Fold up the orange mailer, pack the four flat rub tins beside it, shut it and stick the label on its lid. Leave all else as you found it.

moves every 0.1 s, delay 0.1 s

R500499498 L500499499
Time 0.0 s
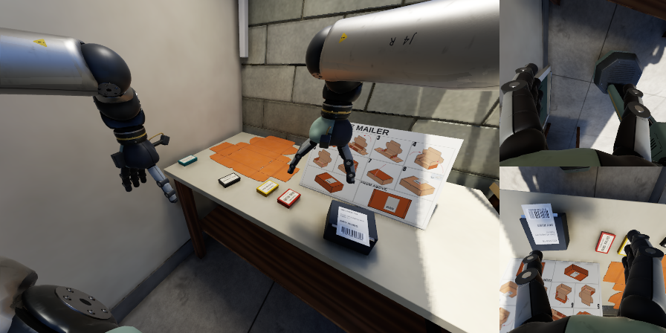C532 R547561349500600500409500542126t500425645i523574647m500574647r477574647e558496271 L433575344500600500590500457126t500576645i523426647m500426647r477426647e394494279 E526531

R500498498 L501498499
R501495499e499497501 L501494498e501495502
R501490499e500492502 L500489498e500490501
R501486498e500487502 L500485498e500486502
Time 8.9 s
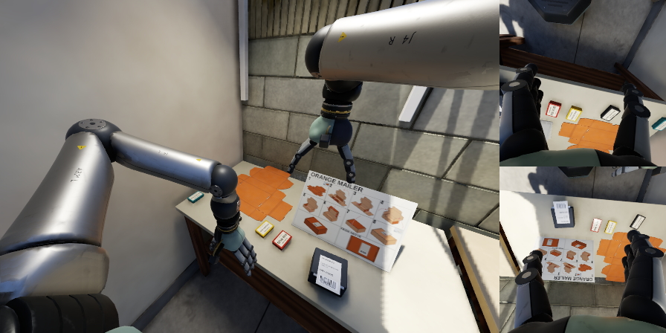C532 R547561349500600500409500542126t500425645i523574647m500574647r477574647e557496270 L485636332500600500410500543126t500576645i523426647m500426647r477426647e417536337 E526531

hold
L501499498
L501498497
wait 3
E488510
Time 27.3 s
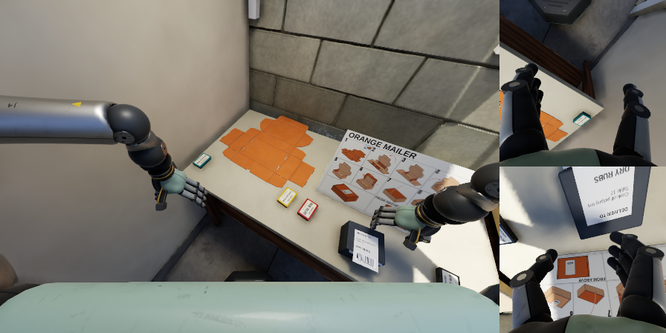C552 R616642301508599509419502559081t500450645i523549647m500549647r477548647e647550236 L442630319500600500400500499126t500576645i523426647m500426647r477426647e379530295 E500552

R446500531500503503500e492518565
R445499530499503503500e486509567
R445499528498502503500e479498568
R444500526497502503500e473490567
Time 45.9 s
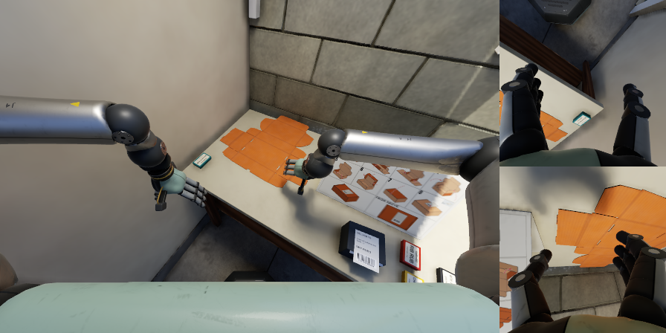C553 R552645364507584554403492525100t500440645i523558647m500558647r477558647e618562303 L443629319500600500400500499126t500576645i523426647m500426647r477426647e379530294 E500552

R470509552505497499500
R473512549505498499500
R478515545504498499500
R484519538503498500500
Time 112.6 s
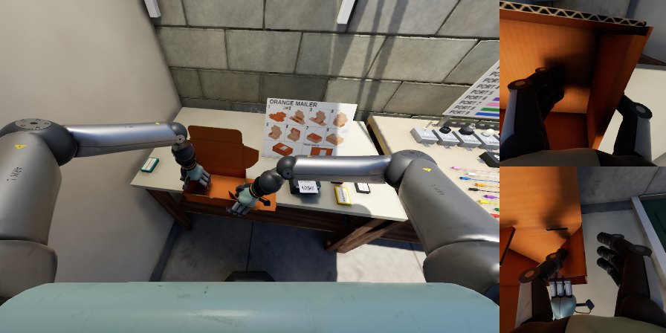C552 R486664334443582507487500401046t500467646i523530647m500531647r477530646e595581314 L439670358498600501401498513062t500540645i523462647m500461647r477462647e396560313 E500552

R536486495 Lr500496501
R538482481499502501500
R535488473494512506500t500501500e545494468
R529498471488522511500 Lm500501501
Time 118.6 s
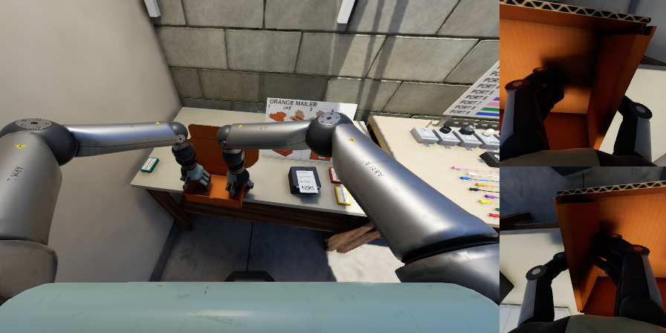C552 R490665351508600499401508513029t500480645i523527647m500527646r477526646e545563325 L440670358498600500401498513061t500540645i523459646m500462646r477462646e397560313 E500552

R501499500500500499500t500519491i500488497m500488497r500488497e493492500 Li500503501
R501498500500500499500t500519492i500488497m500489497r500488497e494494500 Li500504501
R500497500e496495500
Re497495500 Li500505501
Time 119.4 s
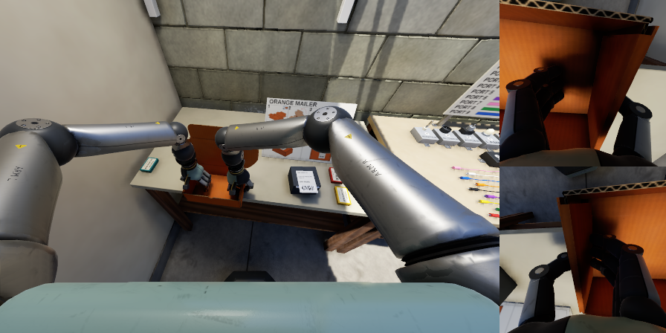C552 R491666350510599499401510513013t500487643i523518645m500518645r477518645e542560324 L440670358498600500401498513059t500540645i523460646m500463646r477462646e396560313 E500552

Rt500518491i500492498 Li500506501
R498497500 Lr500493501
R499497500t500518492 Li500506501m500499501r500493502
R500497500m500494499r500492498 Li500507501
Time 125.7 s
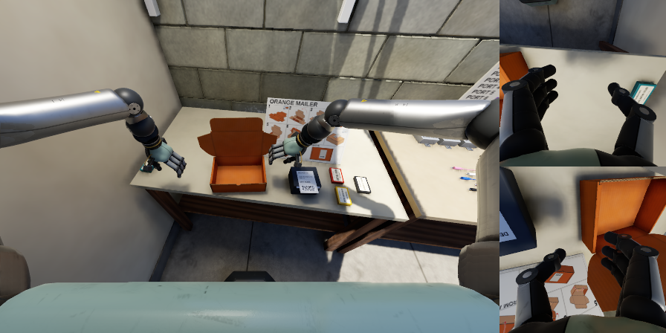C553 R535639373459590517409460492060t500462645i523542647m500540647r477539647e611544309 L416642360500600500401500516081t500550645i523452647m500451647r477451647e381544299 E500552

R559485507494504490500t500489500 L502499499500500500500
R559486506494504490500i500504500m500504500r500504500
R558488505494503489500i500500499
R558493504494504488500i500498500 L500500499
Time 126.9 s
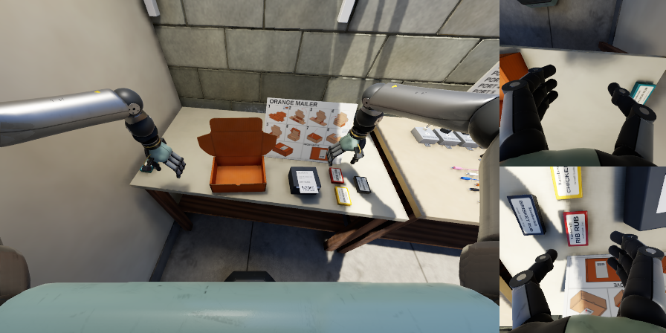C553 R605646376501600498401502511082t500449645i523549647m500549647r477549647e611543309 L416642359500600500401500516081t500550645i523452647m500451647r477451647e381544299 E500552

R507510497
hold
hold
hold
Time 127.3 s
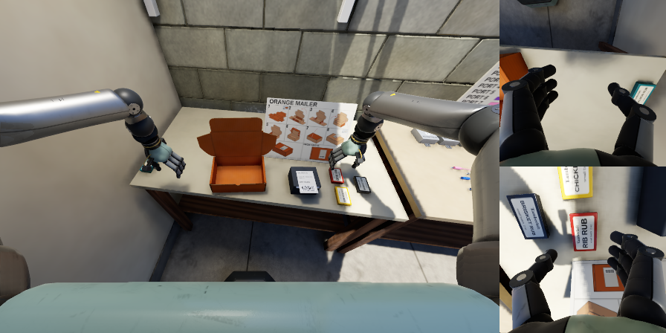C553 R608651376502600498401502511082t500449645i523549647m500549647r477549647e611548309 L415642359500600500401500516081t500550645i523452647m500451647r477451647e380544299 E500552

hold
hold
R499499499 L500499499
R499498498
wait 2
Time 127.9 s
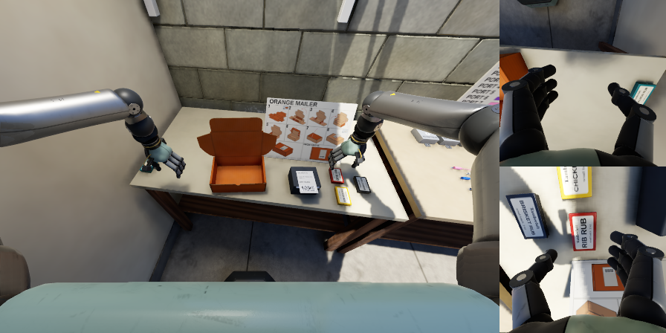C553 R607651376502600498401502511082t500449645i523549647m500549647r477549647e611548309 L415642359500600500401500516081t500550645i523452647m500451647r477451647e381544299 E500552

R500502498i500501500
R499516496501502501500t500504500i500497500m500497500r500496500
R497529493502503502500t500507500i500494500m500493500r500493500
R498534493502502501500t500510500i500490500m500490500r500490500
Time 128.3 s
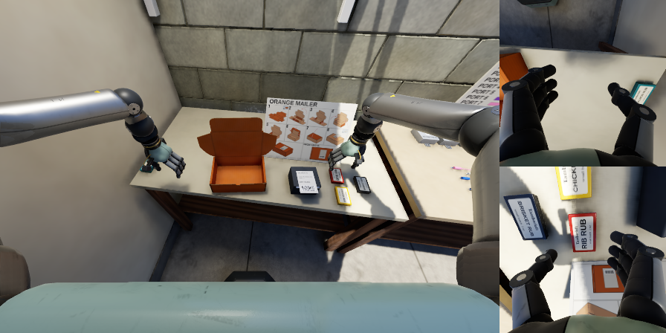C553 R607654376501600498401501512081t500450645i523549647m500549647r477548647e612550309 L416642359500600500401500516081t500550645i523452647m500451647r477451647e381544299 E500552

R499532496t500510500i500489500m500489500r500489500
R499523498i500488500m500489500r500489500
R499514499t500507500i500495500m500495500r500495500
R500505499t500504500i500495500m500495500r500495500
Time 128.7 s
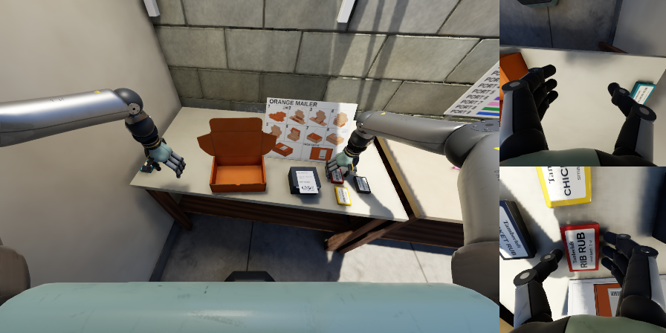C553 R606667374500600500401500514059t500460645i523538647m500537647r477536647e611558309 L415642359500600500401500516081t500550645i523452647m500451647r477451647e380544299 E500552

Rt500505500i500496500
Rt500506499i500496499m500496499r500496499
Rt500514497i500493498m500493498r500493498
Rt500519496i500491498m500491498r500491498
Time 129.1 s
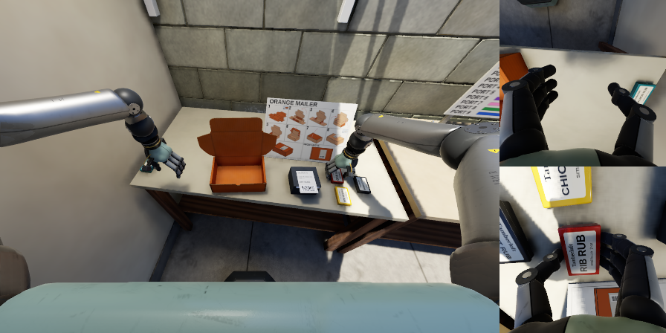C553 R607669374500600500401500514053t500463645i523533647m500533647r477533647e611559309 L415642359500600500401500516081t500550645i523452647m500451647r477451647e381544299 E500552

Rt500517497i500492499
Ri500491499m500491499r500491499
Rt500515497i500492499
Rt500514497m500492499r500492499
Rt500513497i500493499
R500493499t500512498m500493499r500493499
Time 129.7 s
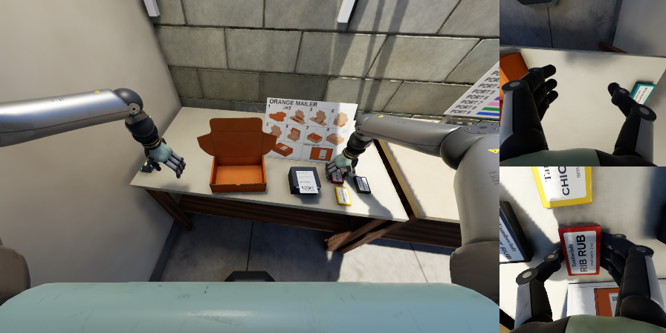C553 R607669374500600500401500514051t500464645i523533647m500533647r477533646e611559309 L415642359500600500401500516081t500550645i523452647m500451647r477451647e381544299 E500552

R500481499i500494499
R499468499
R499458499
R494453499m500494499e504475497
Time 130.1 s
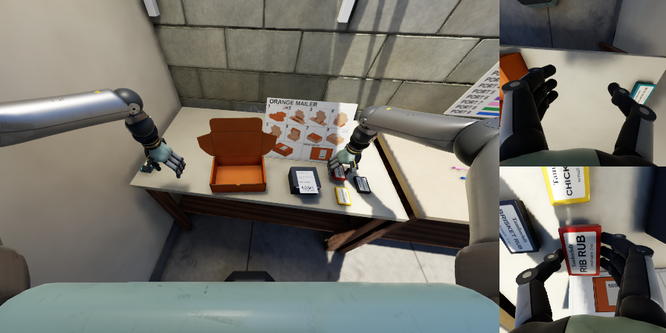C553 R606659374500600500401500514051t500464645i523532647m500532647r477532646e613555307 L415642359500600500401500516081t500550645i523452647m500451647r477451647e380544299 E500552

R484454498e501474498
R470465497500499500500e494479503
R455481498500498500500
R446493498499497500500
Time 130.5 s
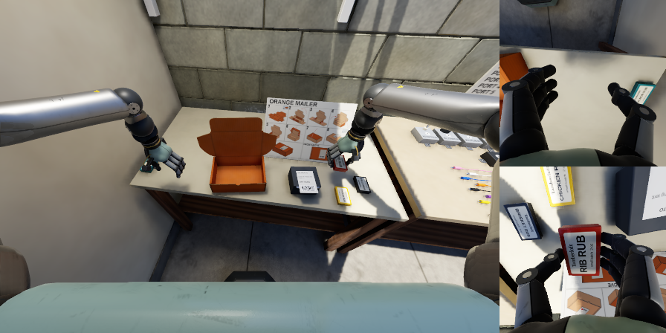C553 R597643374500600501401500513051t500464645i523532647m500532647r477532646e615543306 L415642360500600500401500516081t500550645i523452647m500451647r477451647e380544299 E500552

R442498498499497500500t500511498r500494499
R443500497500497500500
R442500497500497501500
R443499497500498501500e469500518
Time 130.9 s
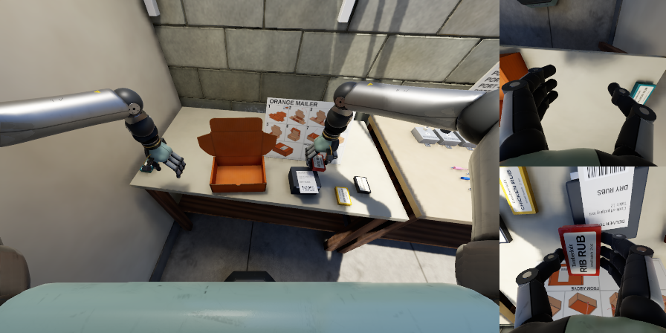C553 R572642373500600500400500508051t500464645i523532647m500532647r477532646e607543311 L416642359500600500401500516081t500550645i523452647m500451647r477451647e381544299 E500552

R443499497500497500500
R443499497500497500500
R441499497500497501500
R443499497501497501500
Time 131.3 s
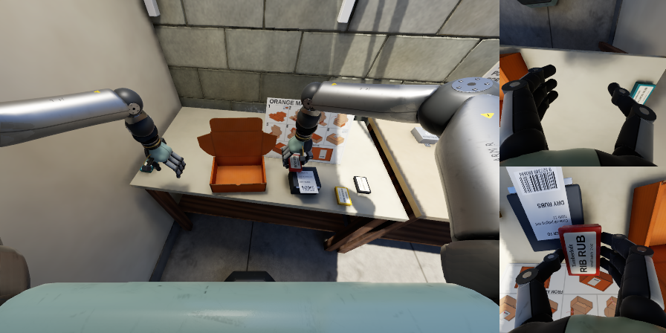C553 R546642372500600500400500504051t500464645i523532647m500532647r477532646e593543319 L416642359500600500401500516081t500550645i523452647m500451647r477451647e381544299 E500552

R443499497501497500500
R444500497500497500500e453502511
R443499497
R449498498500498500500
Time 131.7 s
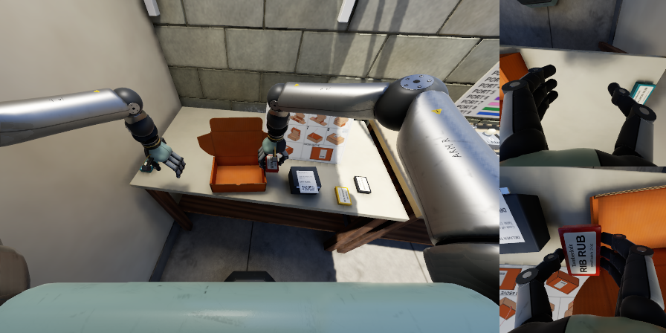C553 R520642371500600500400500500051t500464645i523532647m500532647r477532646e575544324 L416642359500600500401500516081t500550645i523452647m500451647r477451647e381543299 E500552

R459499497500497501500
R467500498501498501500
R471499498501499500500
R479499498
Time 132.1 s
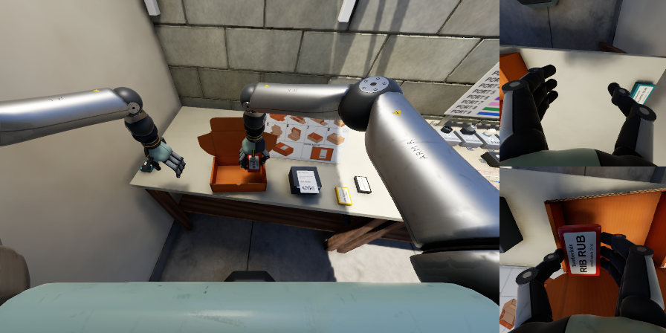C553 R502642370500600500400500497051t500464645i523532647m500532647r477532646e558546325 L416642359500600500401500516081t500550645i523452647m500451647r477451647e381543299 E500552

R491499498
hold
hold
hold
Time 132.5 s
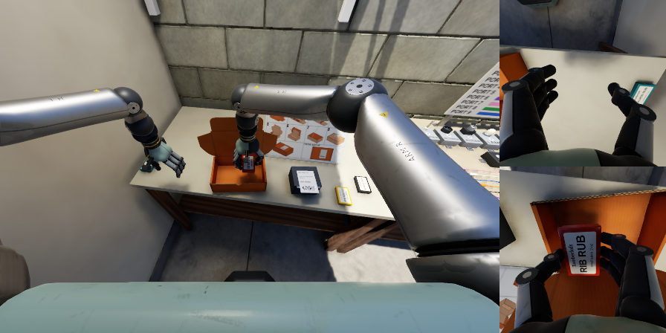C553 R498642370500600500400500497051t500464645i523532647m500532647r477532646e553547325 L416642359500600500401500516081t500550645i523452647m500451647r477451647e381543299 E500552

hold
hold
hold
R502499498
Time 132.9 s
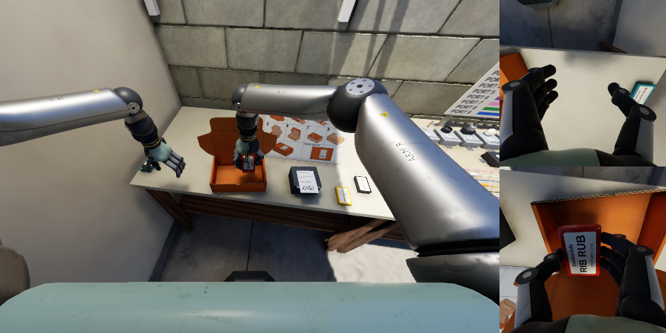C553 R498642370500600500400500497051t500464645i523532647m500532647r477532646e553547325 L416642359500600500401500516081t500550645i523452647m500451647r477451647e381543299 E500552

hold
hold
hold
R501513499
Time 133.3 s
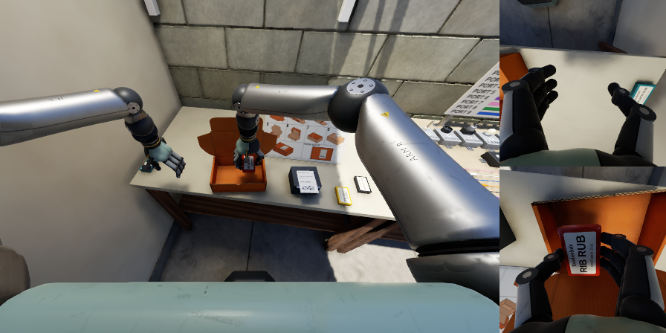C553 R498642370500600500400500497051t500464645i523532647m500532647r477532646e553547325 L416642359500600500401500516081t500550645i523452647m500451647r477451647e381543299 E500552

R501528499
R501535499
R501535499500499500500
R502534498e488520498
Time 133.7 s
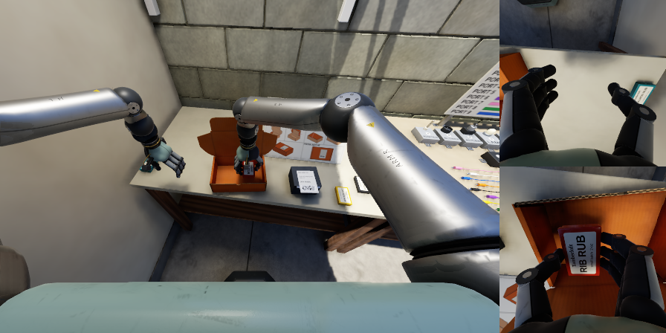C553 R498654370500600500400500496051t500464645i523532647m500532647r477532646e551553325 L416642359500600500401500516081t500550645i523452647m500451647r477451647e381543299 E500552

R501531498
R501522498
R501511498
R501505499
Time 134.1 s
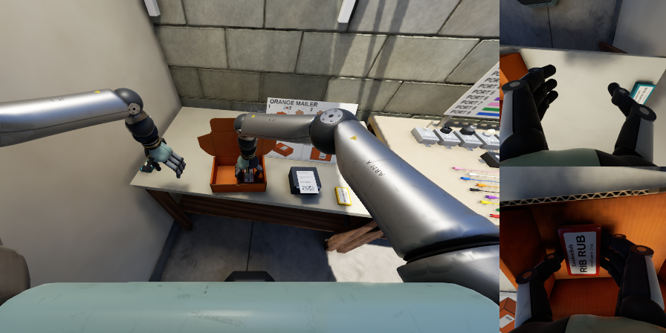C553 R498667370500600500400500496051t500464645i523532647m500532647r477532646e547562324 L416642359500600500401500516081t500550645i523452647m500451647r477451647e381544299 E500552

R501501499
hold
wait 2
Rt500505500i500497500m500497500r500497500
R501498499t500499500i500499500m500499500r500499500
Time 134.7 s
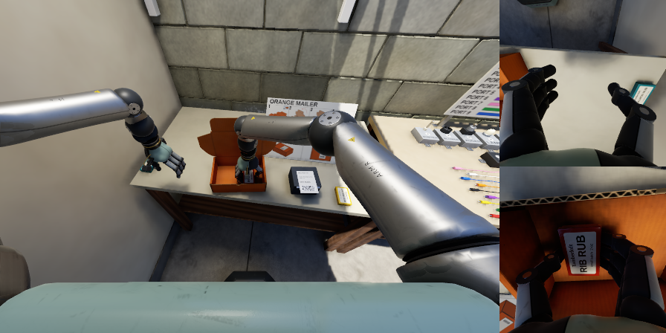C553 R498668370500600500400500496052t500463645i523533647m500533647r477533647e547563324 L416642359500600500401500516081t500550645i523452647m500451647r477451647e381544299 E500552

Ri500501500m500501500r500501500
hold
R502498498t500500499i500502500m500502500r500502500
Rt500499500i500502500
R501498499t500495500i500505500m500505500r500505500
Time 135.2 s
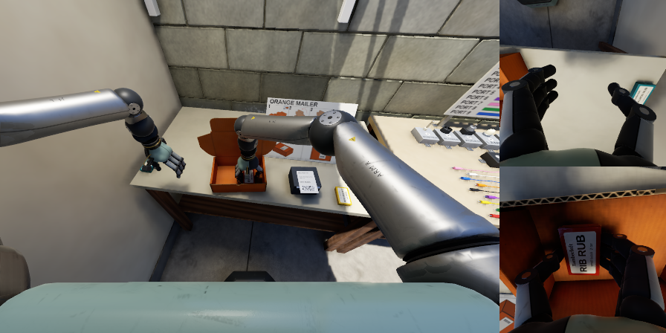C553 R498668370500600500400500496055t500462645i523534647m500534647r477534647e547563324 L416642359500600500401500516081t500550645i523452647m500451647r477451647e381544299 E500552

R501494499t500491500i500509500m500509500r500509500
R501478499t500489500i500511500m500512500r500512500
R501461499t500490500i500511500m500511500r500511500
R502452498t500494500
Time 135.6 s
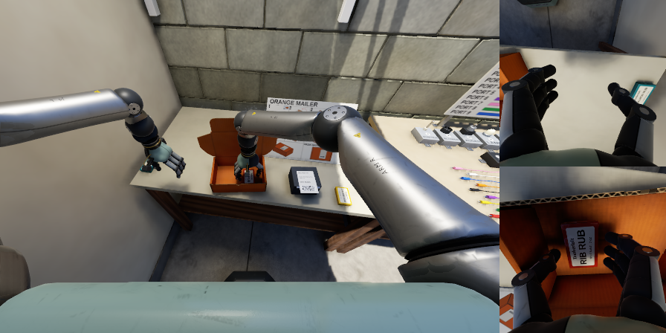C553 R498661370500600500400500496072t500453645i523543647m500543647r477543647e548560324 L416642359500600500401500516081t500550645i523452647m500451647r477451647e381544299 E500552

R507454497
R524465493500501500500
R543477489500502500500e545475499
R555489487499503500500e549479496
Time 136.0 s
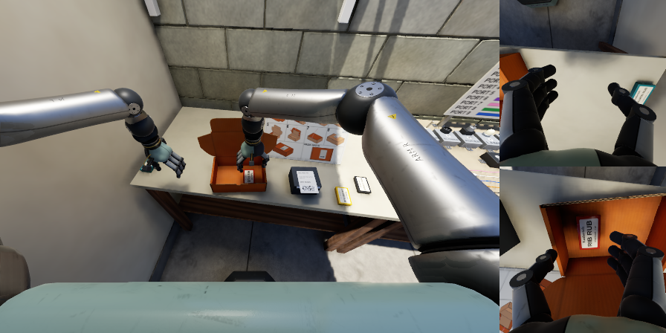C553 R505644368500600501400500497081t500450645i523549647m500548647r477548647e558548326 L416642359500600500401500516081t500550645i523452647m500451647r477451647e382544299 E500552

R561496486499503500500e554486492
R561500485499503500500
R561500485500503500500
R560499485500503500500
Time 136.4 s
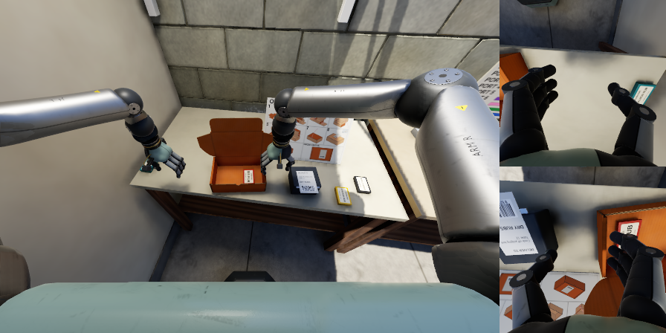C553 R531642363500600500400500501081t500449645i523549647m500548647r477548647e582541322 L416642359500600500401500516081t500550645i523452647m500451647r477451647e381544299 E500552

R560499485499503500500
R560500485499502500500e543498477
R561500485500503500500e541497474
R560499486500503500500e540498471
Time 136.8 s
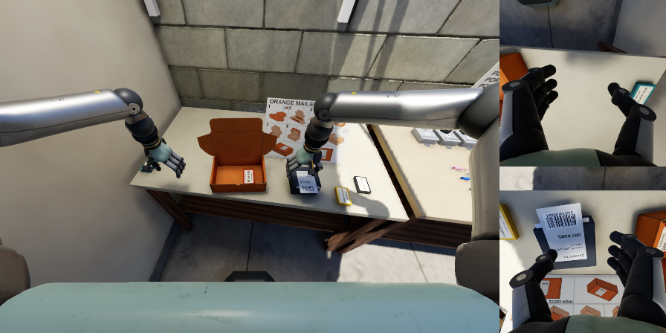C553 R557643357500600500400500505081t500449645i523549647m500548647r477548647e605541312 L416642359500600500401500516081t500550645i523452647m500451647r477451647e381544299 E500552

R560499485500503500500e536500470
R560499485500503499500e535505468
R560500486500502499500
R554506486499502500500
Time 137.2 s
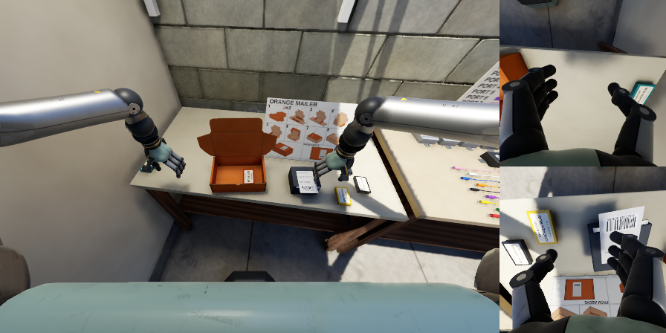C553 R584642351500600501401500510081t500449645i523549647m500548647r477548647e623541298 L415642360500600500401500516081t500550645i523452647m500451647r477451647e381544299 E500552

R549513487
R539519490500501499500
R529523493
R516515496
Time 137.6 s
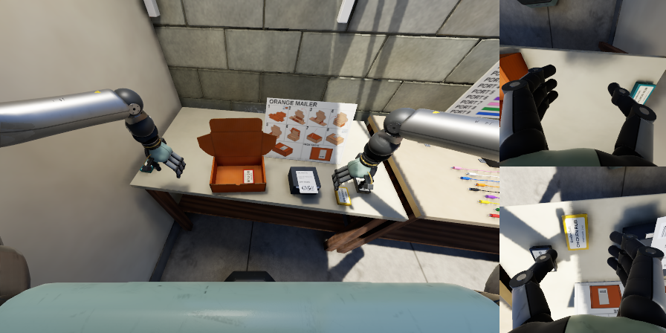C553 R604649347500600500401500512081t500449645i523549647m500548647r477548647e632545287 L415642360500600500401500516081t500550645i523452647m500451647r477451647e380544299 E500552

hold
hold
hold
hold
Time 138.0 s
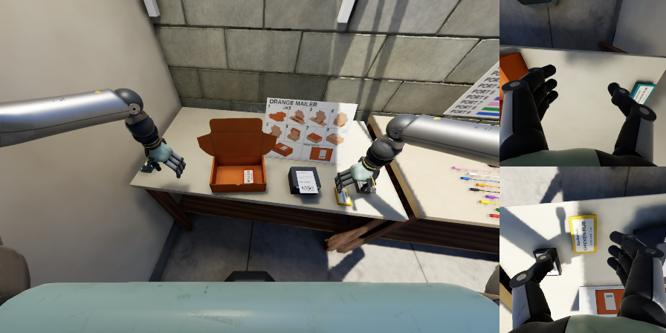C553 R606652346500600500401500512081t500449645i523549647m500548647r477548647e633547286 L415642360500600500401500516081t500550645i523452647m500451647r477451647e381544299 E500552

hold
R499499500
R498499500
hold
hold
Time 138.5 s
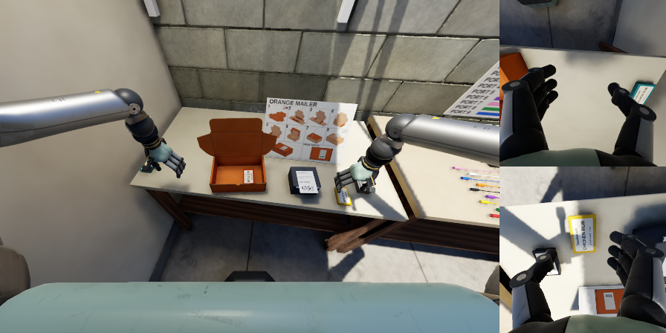C553 R606652346500600500401500512081t500449645i523549647m500548647r477548647e633547286 L415642360500600500401500516081t500550645i523452647m500451647r477451647e381544299 E500552

hold
R498513498t500505500i500497500m500497500r500497500
R497527498t500509500i500493500m500494500r500493500e493508511
R497533498500501500500t500512500i500490500m500490500r500490500
R499529499t500510500i500489500m500489500r500489500
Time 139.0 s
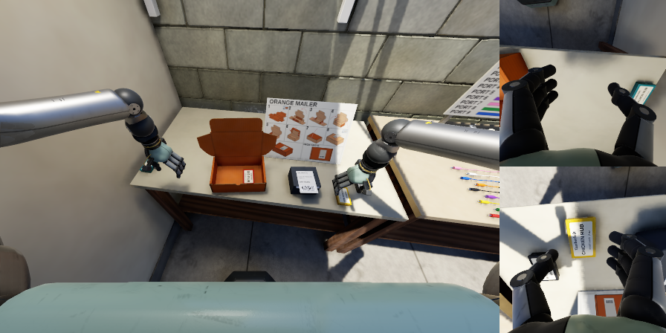C553 R605658346500600500401500512076t500453645i523546647m500546647r477546647e632549288 L415642360500600500401500516081t500550645i523452647m500451647r477451647e381544300 E500552

R500523498t500507500i500489500m500488500r500489500e496517505
R500514499i500495500m500495500r500495500e498514501
R500506498t500499500i500495500m500495500r500495500
Rt500505499i500498499m500498499r500498499
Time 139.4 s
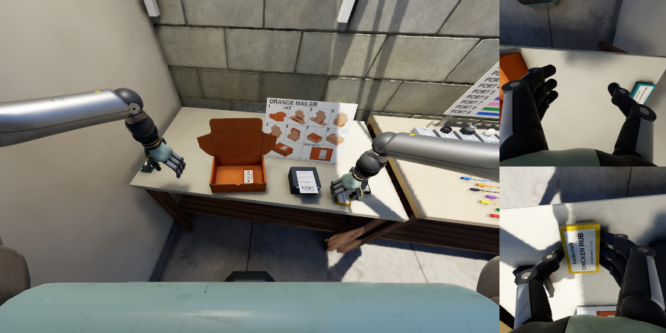C553 R605669346500600500401500513055t500462645i523535647m500534647r477535647e630555290 L415642360500600500401500516081t500550645i523452647m500451647r477451647e381544299 E500552

R499499499t500513498i500494499m500494499r500494499
Rt500521495i500491498m500491498r500491498
Rm500491498
Ri500489498m500489498r500490498
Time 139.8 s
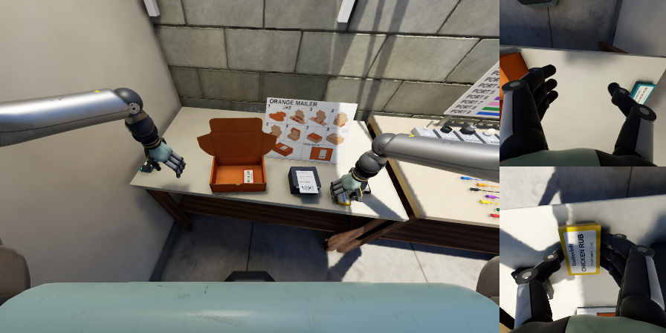C553 R605669346500600500401500513051t500464645i523533646m500533647r477533646e630555290 L415642360500600500401500516081t500550645i523452647m500451647r477451647e381544299 E500552

Rt500516497i500490499r500490499
Rt500515498i500491499m500490499r500491499
R500496499t500514498i500492499m500491499r500492499
R500486499t500513498m500492499
R500473499i500493499m500493499r500493499
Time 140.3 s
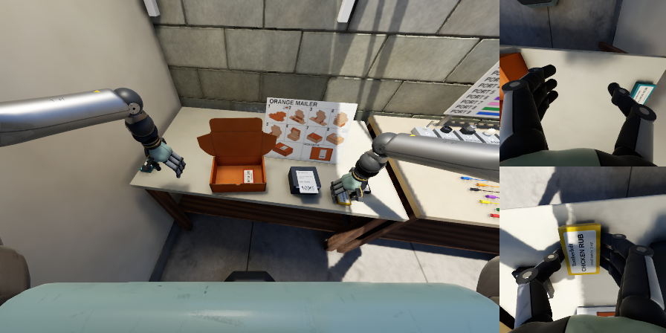C553 R605668346500600500401500513051t500464645i523532647m500533647r477533647e630555290 L415642360500600500401500516081t500550645i523452647m500451647r477451647e381544299 E500552

R499460499t500513498
R497452500t500512498i500494499r500494499
R484452502500499500500
R470460505e491482512
